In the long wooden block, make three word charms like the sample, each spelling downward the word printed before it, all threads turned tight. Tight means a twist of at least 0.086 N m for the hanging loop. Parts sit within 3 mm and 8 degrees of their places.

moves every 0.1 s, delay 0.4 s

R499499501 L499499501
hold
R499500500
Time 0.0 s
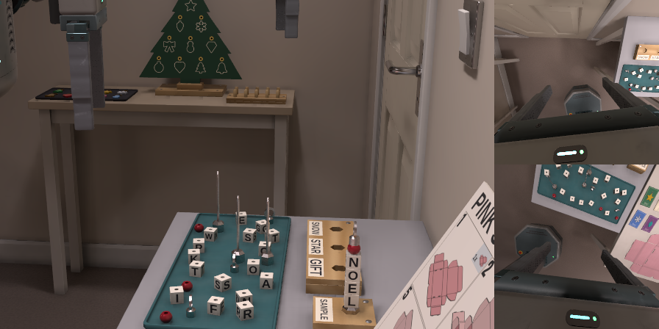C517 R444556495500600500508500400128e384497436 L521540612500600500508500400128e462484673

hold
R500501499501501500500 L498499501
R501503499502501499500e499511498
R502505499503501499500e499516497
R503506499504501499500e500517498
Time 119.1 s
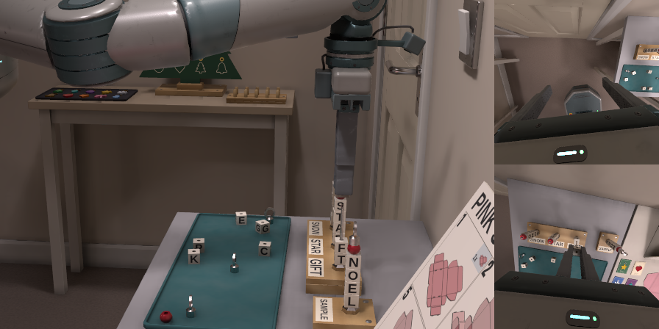C517 R534580483500600500493500400017e451525469 L521540612500600500508500400128e462484673

R499507501
R499510501
R499512501
R499517501
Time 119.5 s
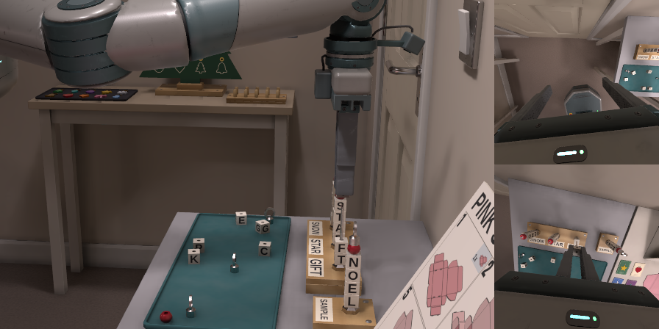C517 R534580483500600500494500400017e450525469 L520540612500600500508500400128e462484673

R499524501
R499529501
R499530501
R499524501
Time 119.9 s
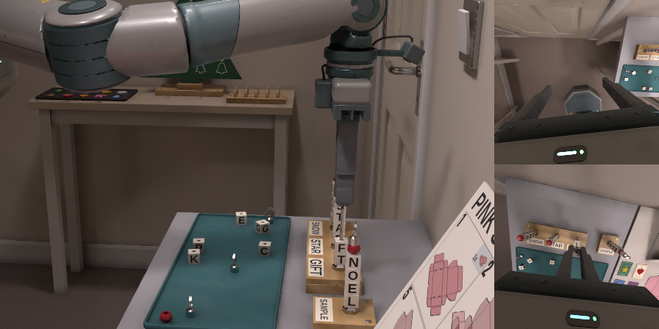C517 R534583483500600500494500400017e450526469 L521540612500600500508500400128e462484673

R499517501
R499508501
hold
hold
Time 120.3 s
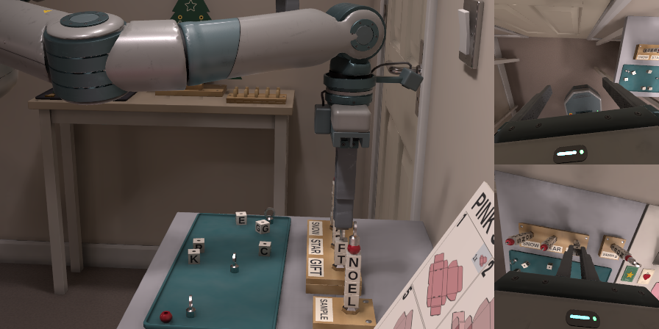C517 R534593483500600500494500400017e450530469 L521540612500600500508500400128e462484673

hold
R499499501500500500511
hold
hold
hold
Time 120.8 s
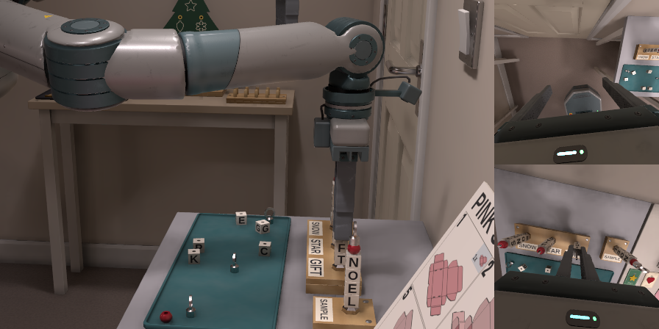C517 R534596483500600500494500400017e450532469 L520540612500600500508500400128e462484673

R497493501
R496483501
R484478503500499500500
R466480506500497500500
R454490517500492500500
